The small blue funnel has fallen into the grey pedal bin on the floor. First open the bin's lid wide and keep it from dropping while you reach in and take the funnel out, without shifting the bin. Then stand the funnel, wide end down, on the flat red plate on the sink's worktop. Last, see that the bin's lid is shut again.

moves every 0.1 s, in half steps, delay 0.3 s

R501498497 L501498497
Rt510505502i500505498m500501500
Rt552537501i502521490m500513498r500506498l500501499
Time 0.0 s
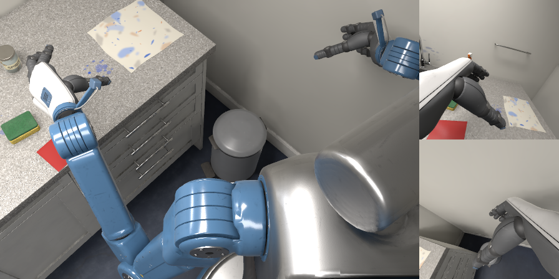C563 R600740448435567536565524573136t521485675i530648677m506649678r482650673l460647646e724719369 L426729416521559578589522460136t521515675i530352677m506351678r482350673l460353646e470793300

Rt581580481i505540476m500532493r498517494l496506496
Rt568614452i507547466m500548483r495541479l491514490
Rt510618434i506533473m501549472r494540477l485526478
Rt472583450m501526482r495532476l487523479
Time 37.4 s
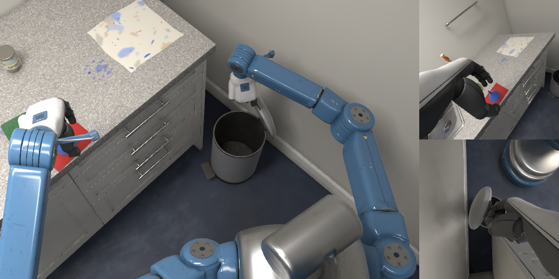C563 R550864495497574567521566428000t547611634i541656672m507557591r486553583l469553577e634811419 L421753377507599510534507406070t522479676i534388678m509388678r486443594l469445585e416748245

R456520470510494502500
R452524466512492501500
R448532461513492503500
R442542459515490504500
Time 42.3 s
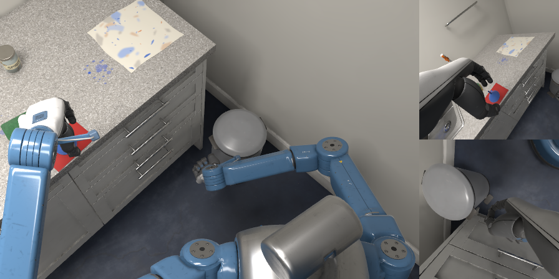C563 R510913442464531588524594476000t547611634i541656672m507557591r486553583l469553577e627849407 L421753377507599510534507406070t522479676i534388678m509388678r486443594l469445585e416748246

done
